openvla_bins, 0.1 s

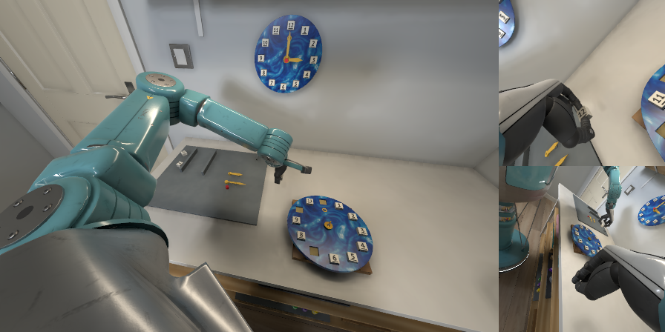R 475 269 237, 0 76 65, -68 -48 55, 0, tips 11 43 121, 22 48 125, 3 51 126. L 104 40 592, -1 76 65, -29 62 -72, 9, tips 18 -30 107, 18 -62 108, 6 -45 63. Base. Head 47 41. Camera 502, 0 -76 -66

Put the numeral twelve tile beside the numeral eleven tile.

128 128 128 128 128 128 0 128 128 128 128 128 128 128 128 128 149 135 121 128 125 125 0 128 128 128 128 128 128 128 128 128 128 128 128 128 128
